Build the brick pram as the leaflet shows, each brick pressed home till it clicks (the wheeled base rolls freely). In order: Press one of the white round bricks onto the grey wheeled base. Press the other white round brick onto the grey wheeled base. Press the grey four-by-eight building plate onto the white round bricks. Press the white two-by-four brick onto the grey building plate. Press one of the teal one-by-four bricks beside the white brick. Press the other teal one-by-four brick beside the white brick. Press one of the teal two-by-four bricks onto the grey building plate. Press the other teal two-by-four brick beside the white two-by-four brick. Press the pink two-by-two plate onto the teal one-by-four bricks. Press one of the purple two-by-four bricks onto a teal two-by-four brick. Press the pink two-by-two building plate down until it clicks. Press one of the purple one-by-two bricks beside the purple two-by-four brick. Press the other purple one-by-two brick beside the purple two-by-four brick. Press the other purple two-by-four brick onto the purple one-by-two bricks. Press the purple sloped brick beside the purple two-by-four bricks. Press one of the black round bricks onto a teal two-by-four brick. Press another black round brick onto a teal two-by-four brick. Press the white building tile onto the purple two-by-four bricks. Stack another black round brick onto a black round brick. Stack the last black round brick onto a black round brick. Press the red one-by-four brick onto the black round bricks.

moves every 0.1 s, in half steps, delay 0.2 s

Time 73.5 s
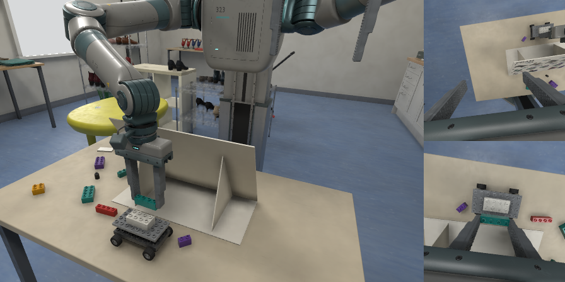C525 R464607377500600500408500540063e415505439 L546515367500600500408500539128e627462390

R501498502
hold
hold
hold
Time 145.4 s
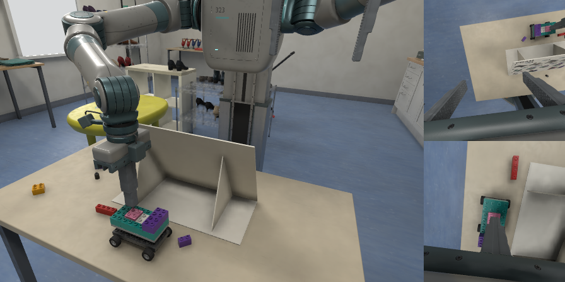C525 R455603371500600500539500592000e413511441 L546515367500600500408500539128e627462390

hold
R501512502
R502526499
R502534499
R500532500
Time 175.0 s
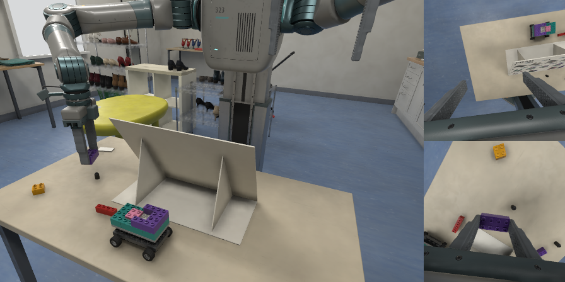C525 R409600420500600500494500600063e372503491 L546515367500600500408500539128e627462390

R551444380498522501500
R564454382498522501500
R582470391498522501500
R596486402498524501500e583502393
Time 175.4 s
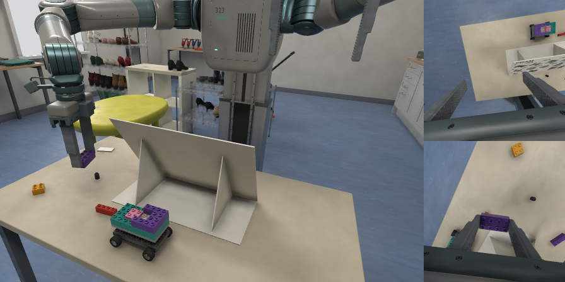C525 R415591400500600501506499600063e380500474 L546515367500600500408500539128e627462390

R610502415498524501500
R617514425498524501500
R624524435497522499500
R626530443499520498500
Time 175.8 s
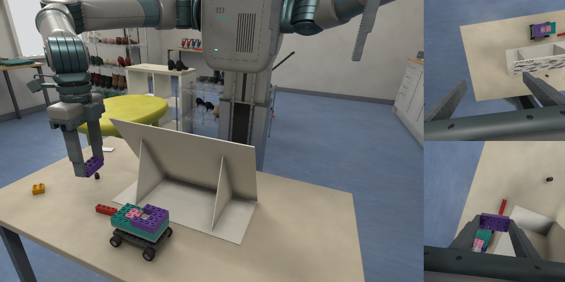C525 R429587384500600500519500598063e392500458 L546515367500600500408500539128e627462390

R628532446497520499500e600528422
R623536451500520500500
R604546461498516501500
R576556473498512501500
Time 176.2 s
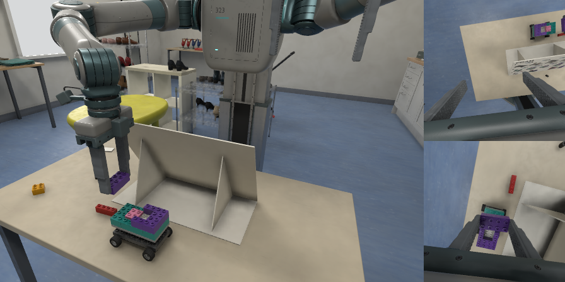C525 R449592374500600500530500595063e406504445 L546515367500600500408500539128e627462390

R544552485
R520538495
R504520500499502498500
hold
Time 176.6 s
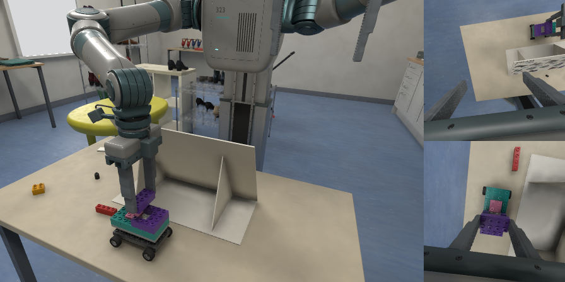C525 R463600368499600500538500593063e419510437 L546515367500600500408500539128e627462390

hold
hold
hold
hold
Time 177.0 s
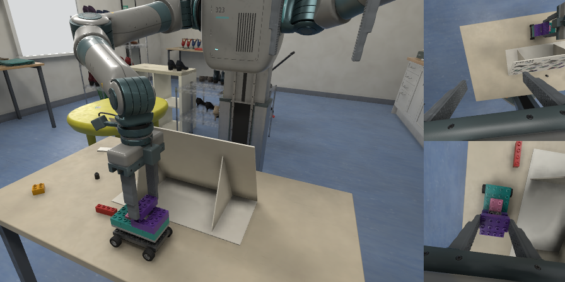C525 R464603367500600500539500592063e420512437 L546515367500600500408500539128e627462390

hold
R497496504
hold
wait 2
R499502503
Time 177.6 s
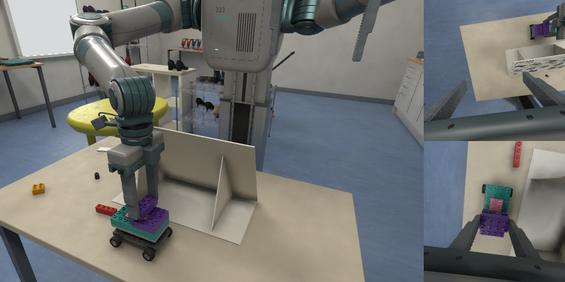C525 R464603368500600500539500592063e420511437 L546515367500600500408500539128e627462390

R498506501
R499508503
R499506503
R499504503
R499502503
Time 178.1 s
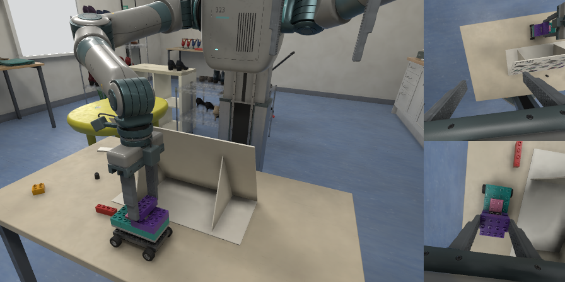C525 R464603367500600500539500592063e420512437 L546515367500600500408500539128e627462390

R499502503
R499502503
R499506503
R499510503
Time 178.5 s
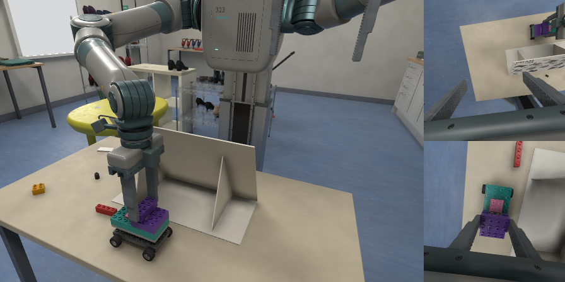C525 R464604367500600500539500592063e420513437 L546515367500600500408500539128e627462390

R499514503
R497518504
R497518504
hold
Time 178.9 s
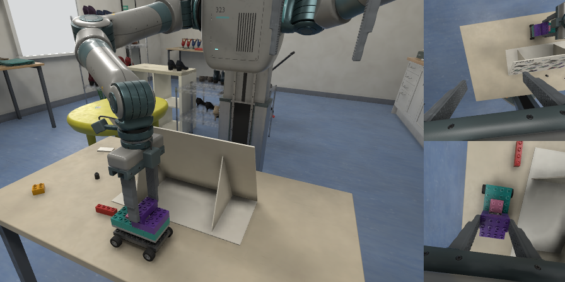C525 R464605367500600500539500592063e420513437 L546515367500600500408500539128e627462390

hold
hold
hold
hold
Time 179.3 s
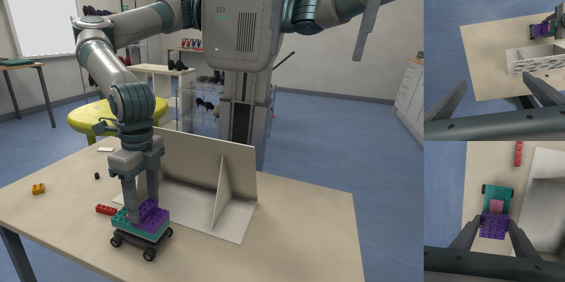C525 R464606367500600500539500592063e421514437 L546515367500600500408500539128e627462390

hold
hold
hold
hold
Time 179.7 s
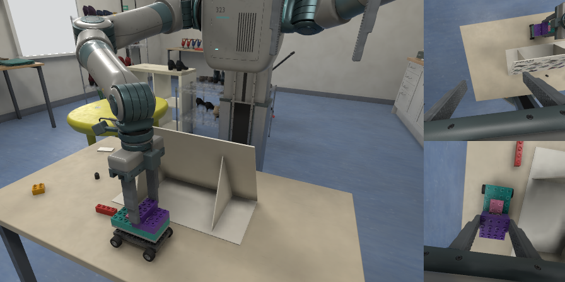C525 R464606367500600500538500592063e421514437 L546515367500600500408500539128e627462390

hold
hold
hold
hold
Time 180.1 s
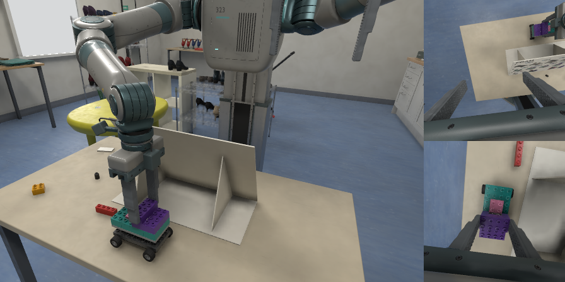C525 R464606367500600500539500592063e421514437 L546515367500600500408500539128e627462390

hold
hold
hold
R498504505
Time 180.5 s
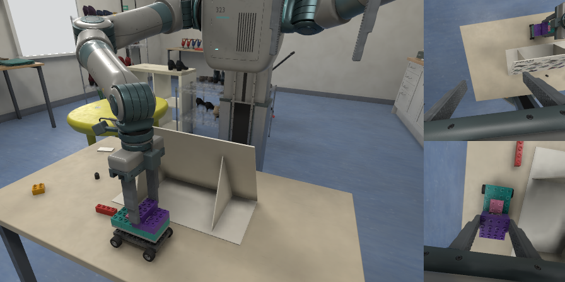C525 R464606367500600500538500592063e421514437 L546515367500600500408500539128e627462390

R500498504
R500496504
R500496504502500499511
hold
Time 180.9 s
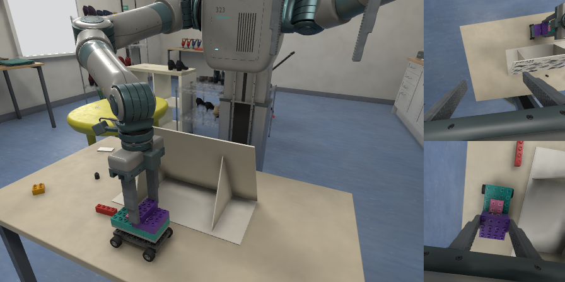C525 R464606367500600500539500592063e421514437 L546515367500600500408500539128e627462390

hold
hold
R501494502
R499478503
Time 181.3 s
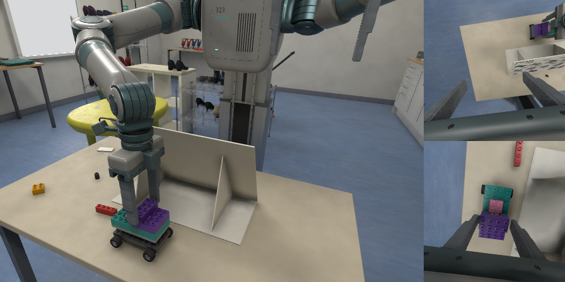C525 R464606367500600500538500592074e421514437 L546515367500600500408500539128e627462390

R497456504e493472499
R479428511498496501500e475452504
R457408522498490501508
R426412535500482500500
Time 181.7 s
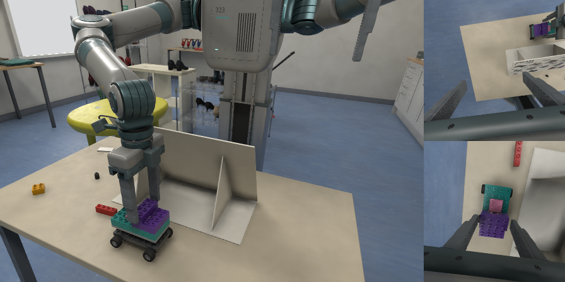C525 R464603367500600500539499592074e420512437 L546515367500600500408500539128e627462390

R398428547500476500500
R380448556502472499500
R373458560500470500500e407470574
R373462564500470500500e410472579
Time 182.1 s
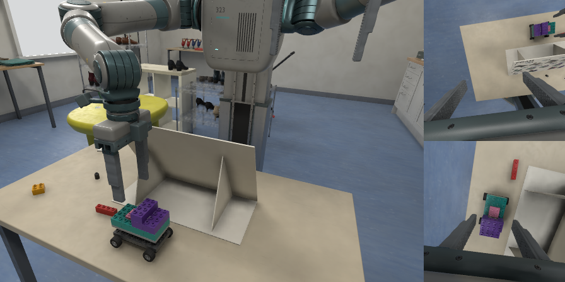C525 R455590371500600500531500595082e410503442 L546515367500600500408500539128e627462390

R376464570500470500500e416474581
R386470585502468499500e418478586
R398474599502468499500
R415480615500466500500
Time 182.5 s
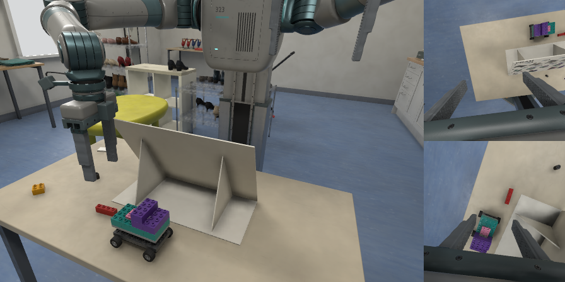C525 R435584381500600499515501599082e395498454 L546515367500600500408500539128e627462390

R429484626500466500500
R445490635500468500500
R456494639503468501500
R465496643503470501500e445492618
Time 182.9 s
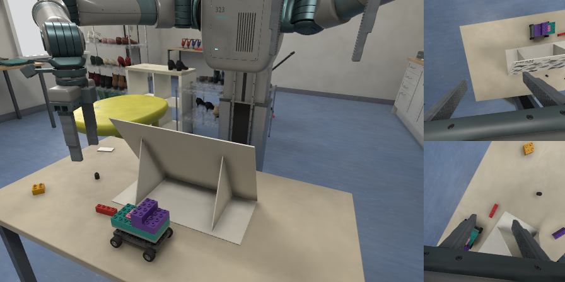C525 R421581394500600499499501600082e381495472 L546515367500600500408500539128e627462390

R472500644503468501500e453494616
R483508643502468499500e459498617
R496518643502468499500e467504611
R516534638502466499500
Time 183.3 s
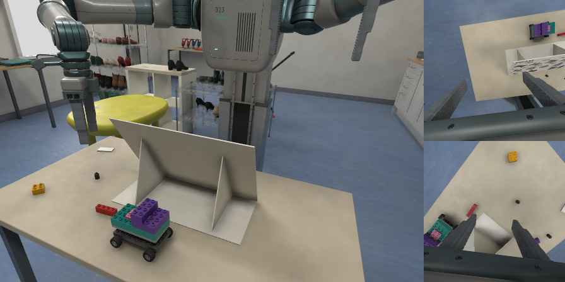C525 R413580419500600500480500598082e371494491 L546515367500600500408500539128e627462390

R534548629502466499500
R551562618500466500500
R564572609500466500500
R573578600500468500500
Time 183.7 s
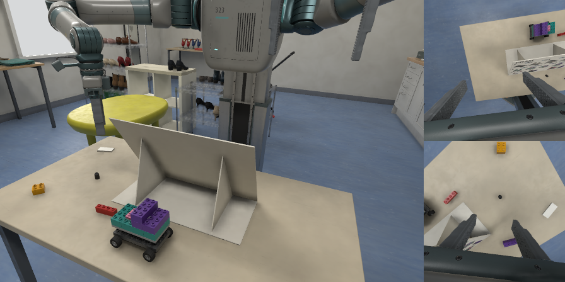C525 R413583438500600499464501593082e366496508 L546515367500600500408500539128e627462390

R578582593502468499500
R580582587502470499500e510554484
R584584585502470499500e512560476
R583584584500470500500e515566472
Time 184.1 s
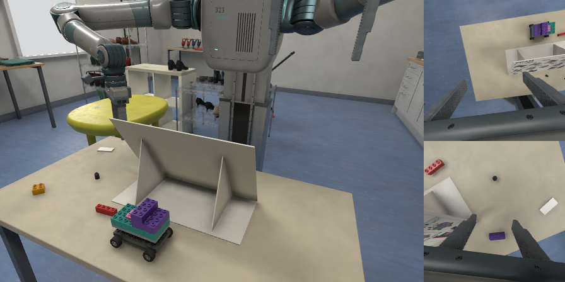C525 R423595455500600499448500585082e366503513 L546515367500600500408500539128e627462390

R579586581500472500500
R566588568500476500500
R548584550500482500500
R528562528
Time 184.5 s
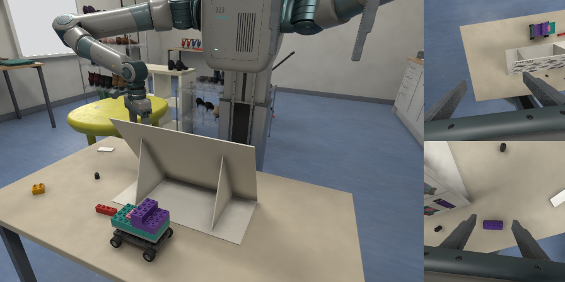C525 R437610470500600500433500574082e368513509 L546515367500600500408500539128e627462390

R513536513
hold
hold
R501498502
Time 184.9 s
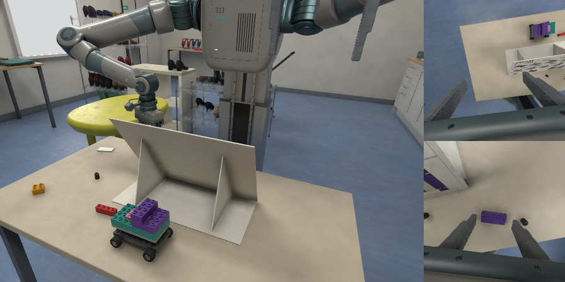C525 R443621476499600500427499569082e371522507 L546515367500600500408500539128e627462390

hold
R501512502
R502538499499500498500
R502550499
R499542498
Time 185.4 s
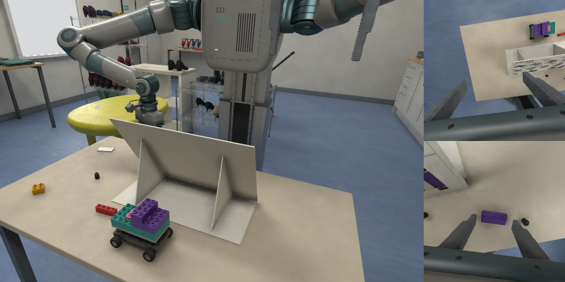C525 R443623476500600500427500569082e371523507 L546515367500600500408500539128e627462390

R500524500
hold
hold
hold
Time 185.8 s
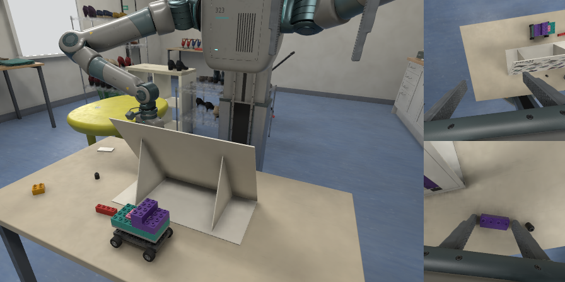C525 R443629476500600500427500569082e372526507 L546515367500600500408500539128e627462390

R501498502500502500464
hold
hold
R501498502500500500500
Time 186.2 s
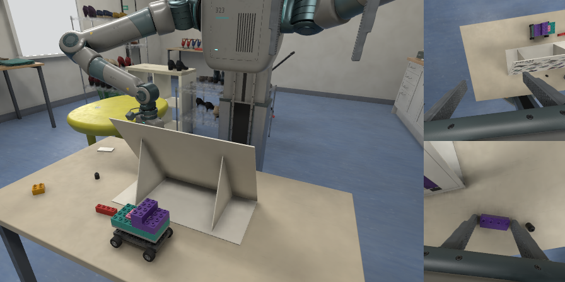C525 R443629476500600500428500569064e372526507 L546515367500600500408500539128e627462390

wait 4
R500500500
hold
hold
R503500501
hold
hold
hold
R491456491500502500500
R478416478500508500500
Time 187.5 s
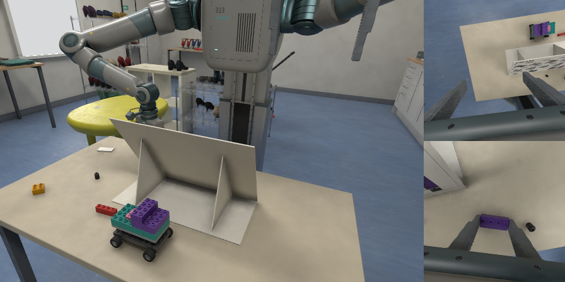C525 R443629476500600500428500569063e373527506 L546515367500600500408500539128e627462390

R455392451500514500500
R439396432500522500500e474410511
R425408415500526500500
R419414407500528500500
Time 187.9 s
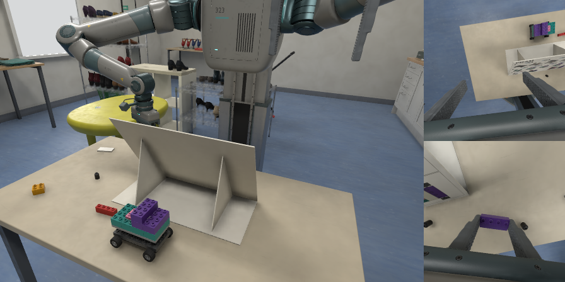C525 R439618471501600500431501572063e370520508 L546515367500600500408500539128e627462390

R414418402500530500500
R414420402500530500500
R414422402500530500500
R414422402500530500500
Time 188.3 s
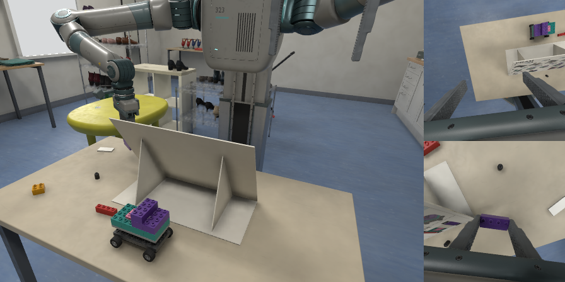C525 R428606458501600500441500581063e367508509 L546515367500600500408500539128e627462390

R414422402501530502500
R417422399499530503500e504456464
R431424391499534503500
R456432383498536501500
